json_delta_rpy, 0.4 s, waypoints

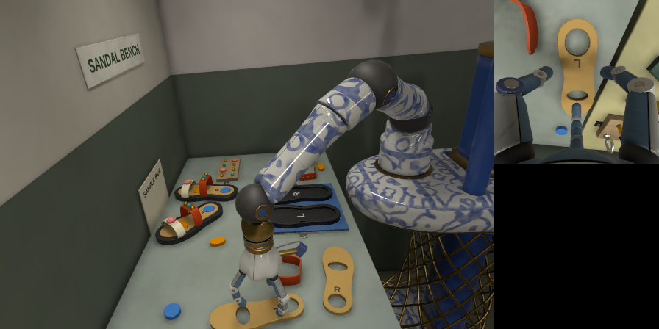R 489 372 52, 0 0 -100, 30 95 0, 81, tips 0 -49 147, 42 24 146, -42 24 146. Base. Camera 453 885 638, 8 -89 -44, -100 -4 -9

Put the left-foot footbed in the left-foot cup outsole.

{"arm": {"position": {"x": 0.0, "y": 2.3, "z": -24.9}, "rotation": {"roll": 0.4, "pitch": -0.2, "yaw": 0.3}, "grip": 0.58, "thumb": {"thumb_x": 0.0, "thumb_y": 0.0, "thumb_z": 0.1}, "index": {"index_x": 0.5, "index_y": 0.1, "index_z": 0.0}, "middle": {"middle_x": -0.1, "middle_y": 0.4, "middle_z": 0.3}}}
